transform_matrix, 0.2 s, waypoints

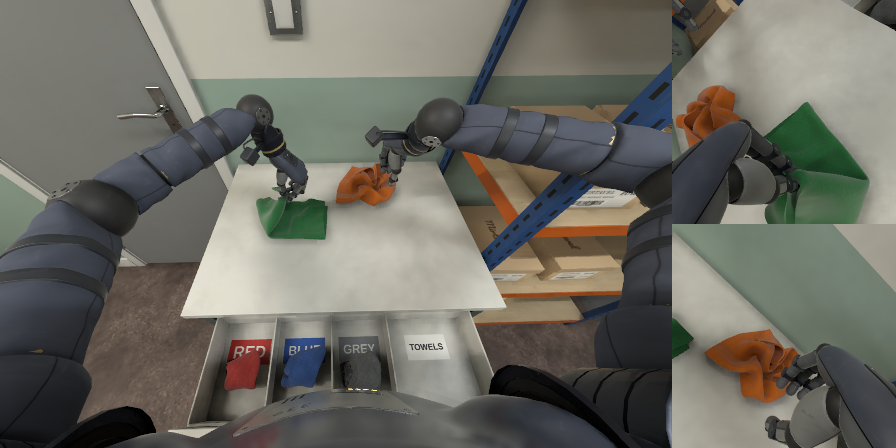R 573 -183 972, 0 0 -100, 100 8 0, 33, tips 15 23 124, 21 71 125, 4 71 125, -13 71 122, -28 73 109. L 581 92 911, 4 35 -94, 13 93 35, 0, tips 15 -40 126, 22 -54 127, 4 -53 125, -12 -47 122, -28 -49 109. Base. Head -5 52. Camera 125 -7 1355, 61 -5 -79, -9 -100 0
right matrix: -0.077 0.997 0.004 0.573 0.997 0.077 -0.002 -0.183 -0.002 0.004 -1.000 0.972; gripper: 0.033; thumb: 0.015 0.023 0.124; index: 0.021 0.071 0.125; middle: 0.004 0.071 0.125; ring: -0.013 0.071 0.122; little: -0.028 0.073 0.109
left matrix: -0.991 0.130 0.043 0.581 0.137 0.928 0.346 0.092 0.005 0.348 -0.937 0.911; gripper: 0.000; thumb: 0.015 -0.040 0.126; index: 0.022 -0.054 0.127; middle: 0.004 -0.053 0.125; ring: -0.012 -0.047 0.122; little: -0.028 -0.049 0.109
base: 0.000 0.000 0.000
head: -0.088 0.907

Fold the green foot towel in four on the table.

right matrix: -0.076 0.997 0.004 0.573 0.997 0.076 -0.002 -0.183 -0.002 0.004 -1.000 0.972; middle: 0.004 0.070 0.125
left matrix: -0.991 0.129 0.046 0.579 0.137 0.915 0.379 0.079 0.006 0.381 -0.924 0.907; thumb: 0.020 -0.082 0.104; index: 0.019 -0.031 0.115; middle: 0.005 -0.042 0.120; little: -0.027 -0.049 0.109
head: -0.086 0.907
